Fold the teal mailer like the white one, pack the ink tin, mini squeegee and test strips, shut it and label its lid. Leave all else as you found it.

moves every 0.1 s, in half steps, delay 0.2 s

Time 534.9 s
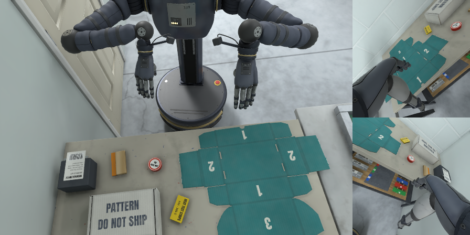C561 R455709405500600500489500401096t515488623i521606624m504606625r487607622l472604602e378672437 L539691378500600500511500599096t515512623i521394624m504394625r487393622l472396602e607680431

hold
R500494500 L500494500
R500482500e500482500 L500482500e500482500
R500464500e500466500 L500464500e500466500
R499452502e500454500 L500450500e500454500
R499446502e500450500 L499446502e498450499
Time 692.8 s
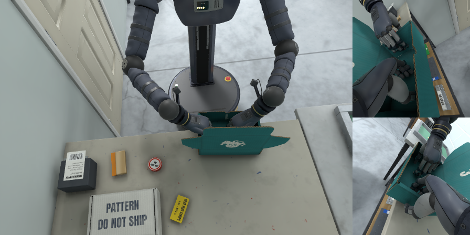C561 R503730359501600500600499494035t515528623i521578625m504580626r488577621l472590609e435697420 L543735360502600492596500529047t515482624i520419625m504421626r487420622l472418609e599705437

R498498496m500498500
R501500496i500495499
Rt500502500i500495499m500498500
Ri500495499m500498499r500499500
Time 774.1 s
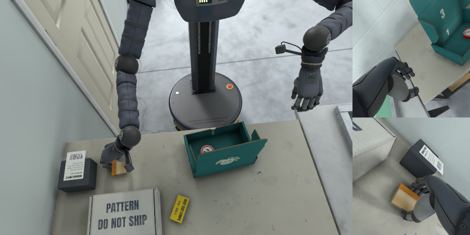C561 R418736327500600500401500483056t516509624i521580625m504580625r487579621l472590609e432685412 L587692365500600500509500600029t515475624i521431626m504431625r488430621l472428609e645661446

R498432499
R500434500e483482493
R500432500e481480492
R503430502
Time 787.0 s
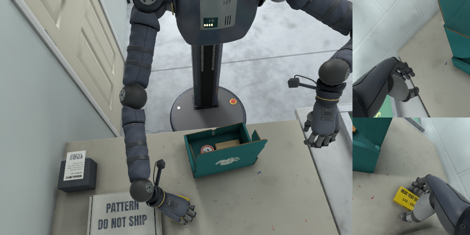C561 R482736284500600500594500465062t515507625i521584625m504584625r487585621l473583609e446673366 L590692333500600500509500600029t515475624i521431626m504431625r488430621l472428609e648662414

Rt500504500i500495500m500495500r500495500l500496500
Rt500504500i500495500m500495500r500495500l500495500
Rt500504500i500495500m500495500r500495500l500496500
Rt500504500i500495500m500495500r500495500l500496500
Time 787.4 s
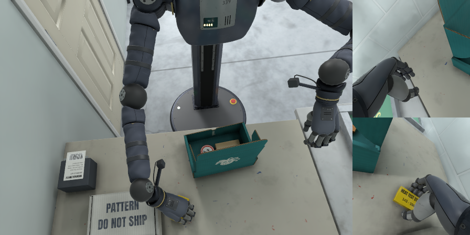C561 R482736285500600500594500465051t515512625i521578625m504578626r487578621l473577609e446673366 L590692333500600500509500600029t515475624i521431626m504431625r488430621l472428609e648662414

Rt500505500i500495500m500495500r500495500l500495500
Rt500505500i500495500m500495500r500495500
Rt500500499i500495500m500494500r500495500l500495500
Rt500504499i500499499m500499499r500495500l500498500
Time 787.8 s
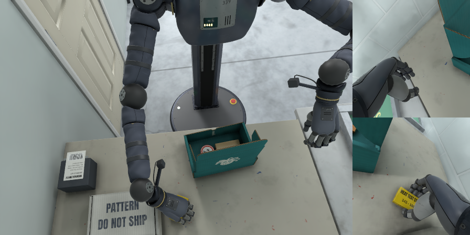C561 R482736285500600500594500465043t515515625i521573625m504573626r487573621l473572609e446673366 L590692333500600500509500600029t515475624i521431626m504431625r488430621l472428609e648662414

Rt500510499i500498499r500499500
Rt500516498i500497499m500500499
Rr500499500
Ri500493499m500496499l500499500
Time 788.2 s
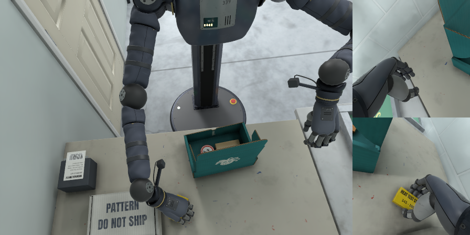C561 R482736285500600500594500465041t516516624i521572625m504572625r487571622l473569609e446673366 L590692333500600500509500600029t515475624i521431626m504431625r488430621l472428609e648662414

Rt499511499r500497499
hold
hold
R499500502
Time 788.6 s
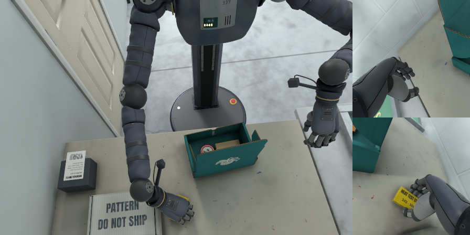C561 R482736285499600500594500465040t515516624i521572625m504572625r487571622l472569609e446673366 L590692333500600500509500600029t515475624i521431626m504431625r488430621l472428609e648662414

hold
hold
hold
R500474500
R500450500
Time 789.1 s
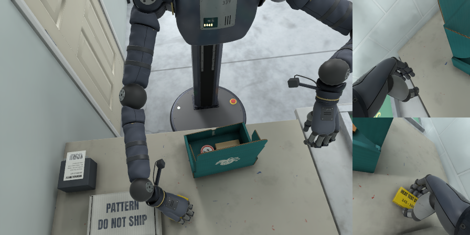C561 R481736285499600500594500465040t515516625i521572625m504572625r487571621l472569609e446673366 L590692333500600500509500600029t515475624i521431626m504431625r488430621l472428609e648662414

R500440500
R499442502
R500440500
R499440502e477480499
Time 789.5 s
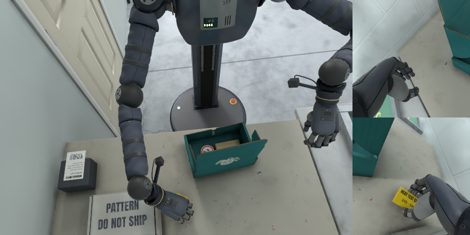C561 R481728285499600500594500465040t515516625i521572625m504572625r487571621l472569609e442672367 L590692333500600500509500600029t515475624i521431626m504431625r488430621l472428609e648662414

R494440508500504500500
R484440520500508500500
R469448542501514498500
R456454557501520498500
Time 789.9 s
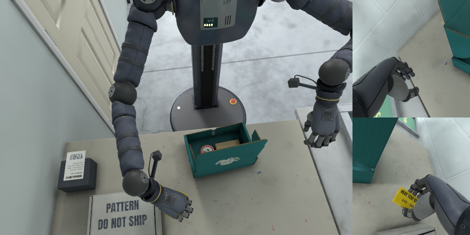C561 R481715285499600499593500464040t515516625i521572625m504572625r487571621l472569609e437669367 L590692333500600500509500600029t515475624i521431626m504431625r488430621l472428609e648661414

R450460565501524498500
R453462562500522500500
R472476541500514500500
hold
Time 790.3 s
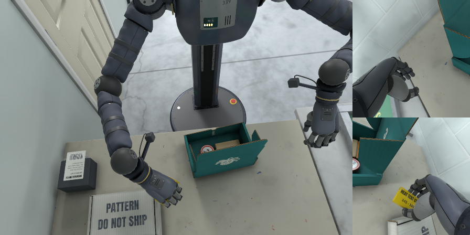C561 R471704298500600499587500450040t515516625i521572625m504572625r487571621l472569609e417670380 L590692333500600500509500600029t515475624i521431626m504431625r488430621l472428609e648661414

hold
Rt499513498i500494499m500497500r501498500
hold
hold
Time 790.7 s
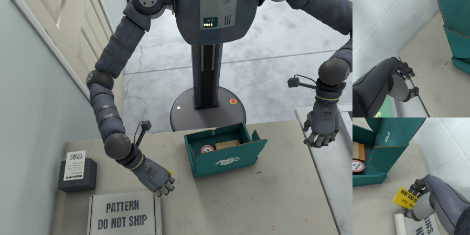C561 R469702301500600499584500446040t515516625i521572625m504572625r487571621l472569609e415670382 L590692333500600500509500600029t515475624i521431626m504431625r488430621l472428609e648661414

R499498502
hold
hold
hold
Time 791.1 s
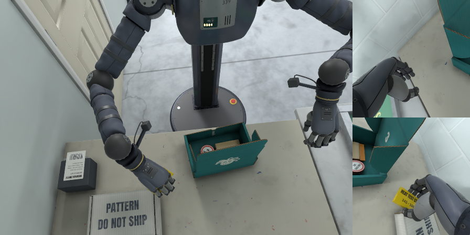C561 R469702301500600499585500447040t515517624i521572625m504572626r488571622l472569609e415670382 L590692333500600500509500600029t515475624i521431626m504431625r488430621l472428609e648661414

hold
B496500500
B485500500
R499498502 B470500501
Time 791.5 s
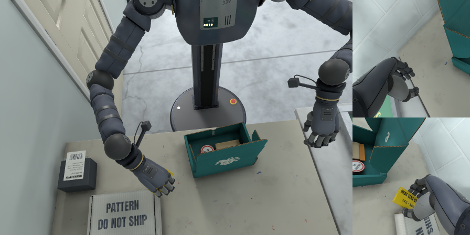C561 R469702301500600500585500447040t515517624i521572625m504572626r488571622l472569609e415670382 L590692333500600500509500600029t515475624i521431626m504431625r488430621l472428609e648661414

B456500501
B446500501
B443500501
B446500502
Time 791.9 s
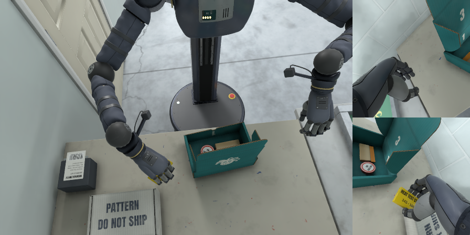C561 R468702318500600500585500447040t515517624i521572625m504572626r488571622l472569609e414670399 L589692350500600500508500600029t515475624i521431626m504431625r488430621l472428609e646661431

B454500502
B466500501
B482500500
hold
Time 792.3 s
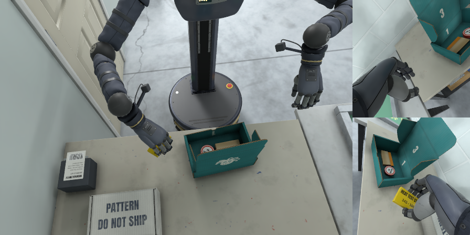C561 R467701338500600499585500447040t515517624i521572625m504572626r488571622l472569609e413670418 L588691371500600500508500600029t515475624i521431626m504431625r488430621l472428609e645661452

hold
hold
hold
R500496507500500500500
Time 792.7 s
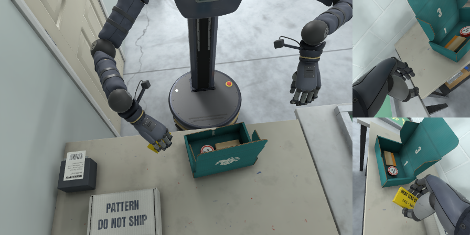C561 R467702339500600500585500447040t515517624i521572625m504572626r488571622l472569609e412670419 L588692371500600500508500600029t515475624i521431626m504431625r488430621l472428609e645661453

hold
hold
hold
hold
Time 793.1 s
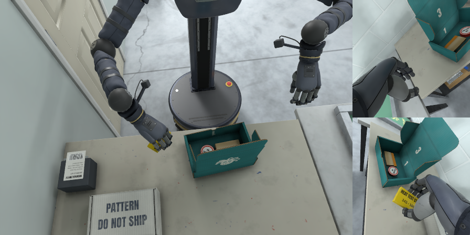C561 R467701339500600500585500447040t515517624i521572625m504572626r488571622l472569609e412670419 L588692372500600500508500600029t515475624i521431626m504431625r488430621l472428609e645661453

hold
R536500522500512500500t501512498m501497499r500497499
R572504540500522500500
R596506534500526500500
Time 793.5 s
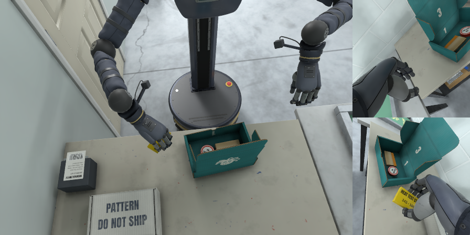C561 R469702341500600500583500444040t515517624i521572625m504572626r488571622l472568609e412671420 L588692371500600500508500600029t515475624i521431626m504431625r488430621l472428609e645661453

R601506518500528500500
R605508509500528500500
R605510509500528500500
R604508508500526500500
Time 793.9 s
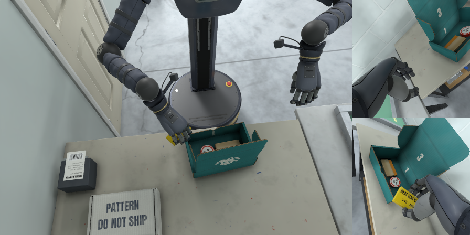C561 R490703346500600500570500429040t516517624i521572625m505572626r488571622l472568609e420676418 L588692371500600500508500600029t515475624i521431626m504431625r488430621l472428609e645661453

R604506508498526499500
R604506508498528499500
R604508511500528500500
R604508511500526500500
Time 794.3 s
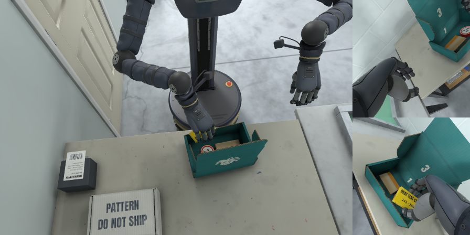C561 R512705347500600500555500416040t516517624i521572625m505572626r488571622l472568609e436681412 L588692371500600500508500600029t515475624i521431626m504431625r488430621l472428609e644661453

R598508509500524500500
R562504506500516500500
hold
hold
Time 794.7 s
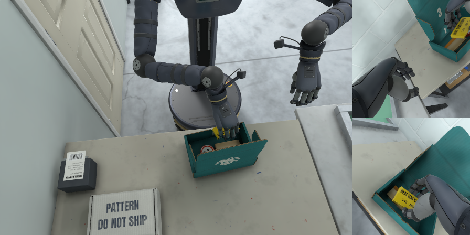C561 R530707349500600500541500409040t516517624i521572625m505572626r488571622l472568609e451683409 L588692371500600500508500600029t515475624i521431626m504431625r488430621l472428609e644661453

R496500499
R499504497
R506526477t499512498
R509552458
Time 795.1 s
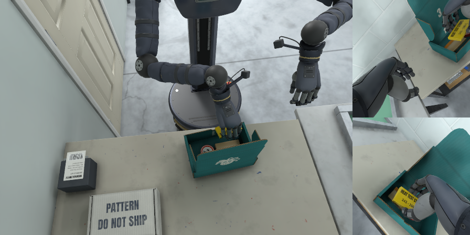C561 R531707349500600500540500408040t516517624i521572625m505572626r488571622l472568609e454683409 L587692371500600500508500600029t515475624i521431626m504431625r488430621l472428609e644661453

R507568458
R504572473498500499500
R502568487
R502558494
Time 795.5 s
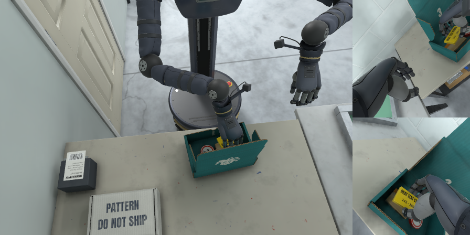C561 R532720341500600500540500408040t516517624i521572625m505572626r488571622l472568609e458685410 L588692371500600500508500600029t515475624i521431626m504431625r488430621l472428609e645661453

R502548497
R501538498
R498522499
hold
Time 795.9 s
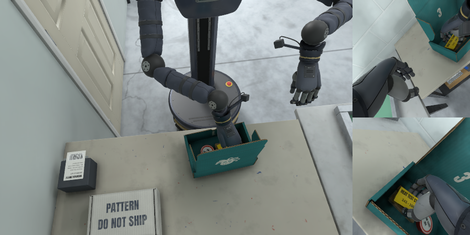C561 R533730340500600500540500408040t516517624i521572625m505572626r488571622l472568609e459688412 L588692371500600500508500600029t515475624i521431626m504431625r488430621l472428609e645661453

hold
hold
Rt499509499i500496499m500498499r500498499 Lt500505501i500495500m500495501r500495500l500495500
Rt500503500i500499500m500499500r500499500 Lt500513501i500487500m500487501r500487500l500487500
Rt500499500i500501500m500501500r500501500l500501500 Lt500521500i500479500m500482501r500482501l501484500
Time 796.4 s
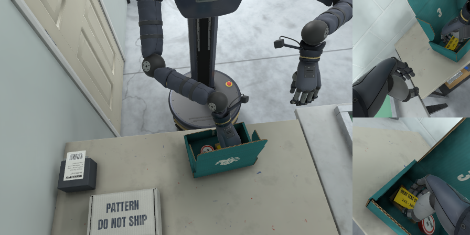C561 R533731340500600500540500408040t516517624i521572625m505572625r488571621l472568609e459688413 L588692372500600500508500600029t515475624i521431626m504431625r488430621l472428609e645661453

Rt500498500i500502500m500502500r500502500l500503500 Lt500525500i500475500m500479501r500480501l501482497
Rt500497500i500503500m500504500r500504500l500504500 Lt500525498i500476498m500475499r500478500l500483494
Rt500496500i500504500m500505500r500505500l500505500 Lt500517498r500484499l500488495
Rt500491500i500512500m500512500r500513500l500518500 Lr500490499l499492496
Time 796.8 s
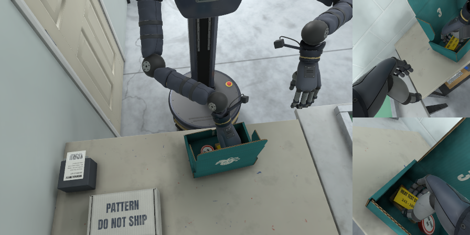C561 R533731340500600500540500408043t516515624i521573625m505573625r488572621l472570609e459688413 L588692371500600500508500600069t515495625i521410626m504412626r488412622l473410609e645661453

Rt499494500l500516500 Lr500495499l500496498
Rr500508500 Lm500499500r500497500l500497498
Rr500503500 Ll500498499
hold
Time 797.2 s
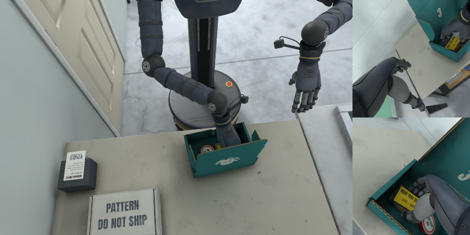C561 R533731340500600500540500408063t515507624i521585625m505585625r488585621l472588610e459688413 L588692371500600500508500600096t515512623i521395624m504394625r488394621l472397603e645661453

Rt500501500
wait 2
R502494501 L494496498
R501470503e492488490 L465472484496498499500
R499440504 L435448468490496500500
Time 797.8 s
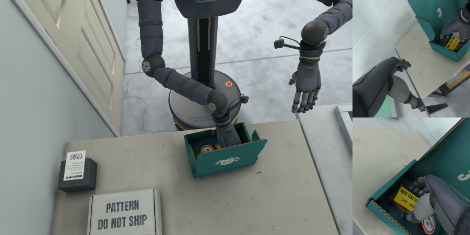C561 R533731340500600500540500408063t515508624i521586625m504586625r487587621l472588609e459688413 L587692371500600500508500600096t515512623i521395624m504394625r488393622l472395602e644662452

R495418507 L418436461486494500500
R493412514 L415434459486494500500
R482420534499496497500 L416432460487494498500
R470436547496488495500 L418434461488494499500
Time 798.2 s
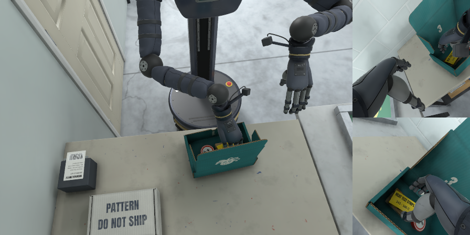C561 R532716342500600499540499408063t515508624i521586625m505586625r487587621l472588609e457684409 L572679363500600491504509600096t515512623i521395624m504394625r488393622l472395602e634664436

R455464534493478493500 L416438460487494501500
R443486512490472490500 L413442457486494500500
R438500499489468488500 L408452454486494500500e421472434
R440502495487468487500 L405464452486494500500
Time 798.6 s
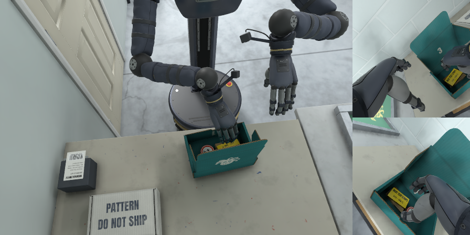C561 R524707349506600494552492415063t515508624i521586625m505586625r488587621l472588609e443685413 L554666354501598482500518598096t515512623i521395624m504394625r488393622l472395602e618660420

R442502497487468487500 L402480452486494500500
R442500497487468487500 L401490454486494500500
R440500495487468487500 L400496451487494501500
R440502495489470488500 L399500450487494501500
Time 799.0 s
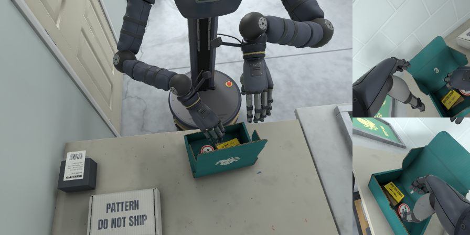C561 R513707348516598488568481429063t515508624i521586625m505586625r488587621l472588609e430684418 L536661345502597474496526596096t515512623i521395624m504394625r488393622l472395602e604657410

R440502495489470488500 L399502450486494500500e404482478
R441500494487468487500 L406500453486496500500e414480485
R441500494487468487500 L443500470490498500500
R443502495487468487500e478492514
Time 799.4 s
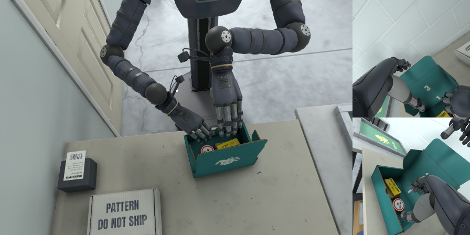C561 R501707346528595485579468448063t515508624i521586625m505586625r488587621l472588609e417680423 L515660334504594465492535593096t515512623i521395624m504394625r488393622l472395602e583654404

R446502494486468488500 L503500499
R448504491486468488500
R454512486488468489500
R461518478487468487500
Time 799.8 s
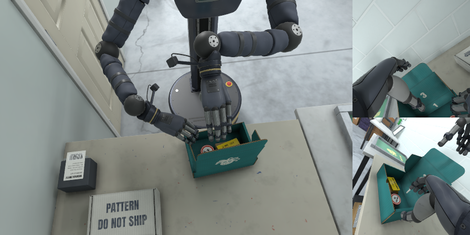C561 R489707345540590484585457471063t515508624i521586625m505586625r488587621l472588609e412679427 L510660331504593462491538592096t515512623i521395624m504394625r488393622l472395602e576652403

R473526472487468487500
R482536466486468488500
R489540466487472491500
R493542471490478493500
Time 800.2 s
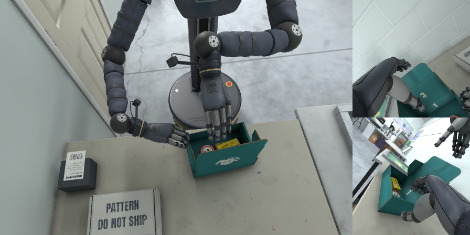C561 R481712339554583487584446498063t515508624i521586625m505586625r488587621l472588609e423680419 L510660331504593462491538592096t515512623i521395624m504394625r488393622l472395602e576652403

R496540485495488497500
R498538496
R497536501
R497532501
